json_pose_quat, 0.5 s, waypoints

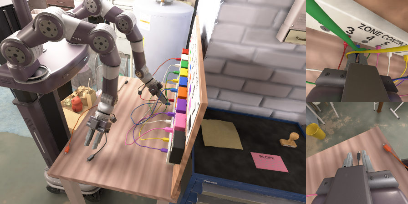R 304 -271 87, -18 -68 -71, -97 26 0, 30. L 590 128 88, 71 -19 -68, 0 -96 27, 13. Base. Camera 607 -734 769, -8 77 -63, 98 17 8
{"right": {"position": [0.304, -0.271, 0.087], "rotation": [0.304, 0.563, -0.733, 0.231], "gripper": 0.030}, "left": {"position": [0.590, 0.128, 0.088], "rotation": [0.127, 0.915, 0.051, 0.380], "gripper": 0.013}, "base": [0.000, 0.000, 0.000]}

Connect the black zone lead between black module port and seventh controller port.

{"right": {"position": [0.304, -0.272, 0.086]}, "left": {"position": [0.597, 0.103, 0.089], "rotation": [0.127, 0.914, 0.051, 0.381], "gripper": 0.000}}
